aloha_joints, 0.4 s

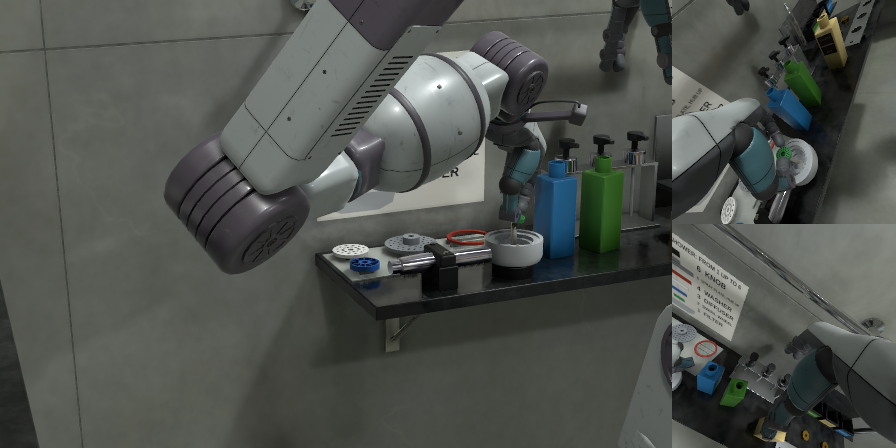R joints 28 56 -18 137 38 -88 46, 528 -278 272, 0 0 -100, 100 0 0, 119, tips 21 -14 152, 30 130 154, 6 130 155. L joints 41 31 -63 122 16 -74 29, 490 -46 82, 8 9 -99, -75 66 0, 11, tips 25 -36 133, 27 -77 136, 9 -56 78. Torso joints 540. Camera -813 755 532, 89 -36 -29, -38 -92 -2
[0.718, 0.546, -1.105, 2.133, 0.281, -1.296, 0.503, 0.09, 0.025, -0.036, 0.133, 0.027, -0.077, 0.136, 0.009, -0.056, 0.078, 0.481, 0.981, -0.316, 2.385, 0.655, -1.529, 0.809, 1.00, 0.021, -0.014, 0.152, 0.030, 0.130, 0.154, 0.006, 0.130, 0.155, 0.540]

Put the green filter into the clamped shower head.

[0.697, 0.578, -1.056, 2.115, 0.398, -1.196, 0.507, 0.00, 0.024, -0.039, 0.131, 0.028, -0.072, 0.134, 0.009, -0.056, 0.078, 0.482, 0.981, -0.315, 2.385, 0.655, -1.529, 0.809, 1.00, 0.021, -0.014, 0.152, 0.030, 0.130, 0.154, 0.006, 0.130, 0.155, 0.540]
